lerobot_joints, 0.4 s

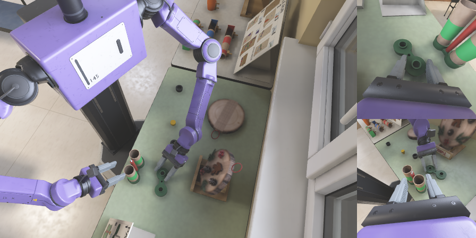R joints 47 93 90 128 129 37 -109, 316 -201 171, 10 81 -57, 99 -13 -1, 48. L joints 49 27 82 80 116 26 -89, 403 -70 20, -2 -82 -57, -100 3 0, 51. Torso joints 805. Base. Camera 681 -236 1041, -35 34 -87, 73 68 -2
{"right_j1.pos": 46.7, "right_j2.pos": 92.8, "right_j3.pos": 90.1, "right_j4.pos": 127.7, "right_j5.pos": 129.4, "right_j6.pos": 36.9, "right_j7.pos": -108.8, "right_grip.pos": 51, "left_j1.pos": 48.7, "left_j2.pos": 26.7, "left_j3.pos": 82.2, "left_j4.pos": 80.4, "left_j5.pos": 115.9, "left_j6.pos": 25.8, "left_j7.pos": -88.9, "left_grip.pos": 54, "t1.pos": 805.2, "forward.pos": 0.0, "left.pos": 0.0, "turn_left.pos": 0.0}

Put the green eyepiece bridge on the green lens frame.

{"right_j1.pos": 46.7, "right_j2.pos": 92.8, "right_j3.pos": 90.1, "right_j4.pos": 127.8, "right_j5.pos": 129.4, "right_j6.pos": 36.9, "right_j7.pos": -108.8, "right_grip.pos": 51, "left_j1.pos": 52.0, "left_j2.pos": 28.6, "left_j3.pos": 80.0, "left_j4.pos": 85.1, "left_j5.pos": 114.5, "left_j6.pos": 24.5, "left_j7.pos": -84.0, "left_grip.pos": 46, "t1.pos": 805.2, "forward.pos": 0.2, "left.pos": 0.0, "turn_left.pos": 0.0}
